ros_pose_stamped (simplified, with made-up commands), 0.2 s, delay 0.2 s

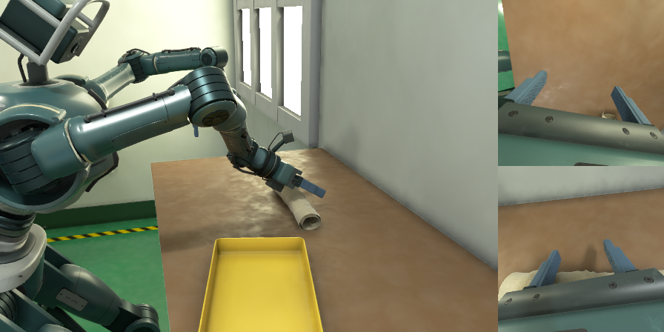R 622 7 846, 84 5 -54, 12 -99 10, 73. L 427 293 937, 0 0 -100, 100 0 0, 110. Base. Camera 259 -1034 1266, 18 93 -31, 98 -20 -2
right_pose: {position: {x: 0.6217, y: 0.0066, z: 0.8461}, orientation: {x: 0.874, y: 0.077, z: 0.480, w: 0.015}}
right_gripper: {position: 0.0732}
left_pose: {position: {x: 0.4267, y: 0.2929, z: 0.9372}, orientation: {x: -0.705, y: -0.709, z: 0.000, w: 0.003}}
left_gripper: {position: 0.1100}
base: {forward: 0.0000, left: 0.0000, turn_left: 0.000}

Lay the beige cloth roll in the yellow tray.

right_pose: {position: {x: 0.6081, y: 0.0049, z: 0.8675}, orientation: {x: 0.890, y: 0.299, z: 0.340, w: 0.057}}
right_gripper: {position: 0.0725}
left_pose: {position: {x: 0.4269, y: 0.2929, z: 0.9369}, orientation: {x: -0.705, y: -0.709, z: 0.000, w: 0.003}}
